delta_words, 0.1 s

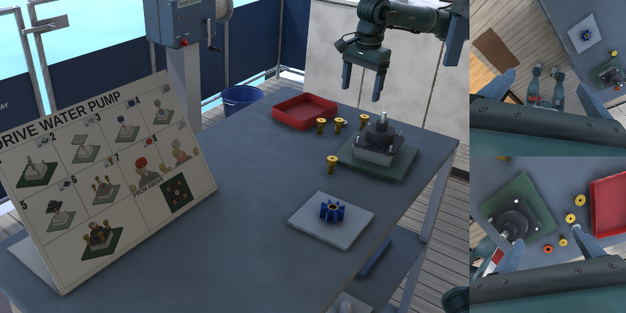R 330 491 1117, 0 100 1, -63 -1 78, 86. L 335 242 614, 0 100 0, -9 0 100, 110. Base. Camera 1510, 0 53 85, 100 -1 0

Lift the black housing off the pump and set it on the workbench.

R right 30 near 51 ccw 10 tipright 1 L right 0 B500500500
